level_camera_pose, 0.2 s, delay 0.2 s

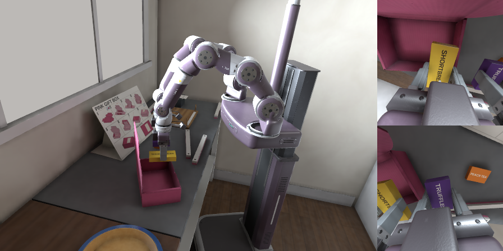R -99 605 1069, 1 100 1, -14 -1 99, 54. L -76 605 938, 0 100 0, -15 0 99, 54. Base. Camera 1529, 3 44 90, 100 -7 0
R475651517501600501486499599054 L481651484500600500485500599054 B500500500

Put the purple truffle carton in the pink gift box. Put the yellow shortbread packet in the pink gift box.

R475651517501600501486499599051 L481651485500600500485500599051 B526574560
